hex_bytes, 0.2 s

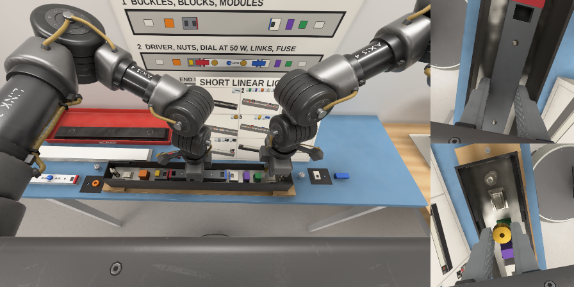R 164 529 244, 0 100 0, -2 0 -100, 21. L -55 571 250, 0 100 0, 2 0 100, 29. Base. Head 0 57. Camera 1494, 0 84 54, 100 0 0

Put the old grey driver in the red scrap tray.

800800800800800800E4E7FE7F6764800800800CF4800800800800800
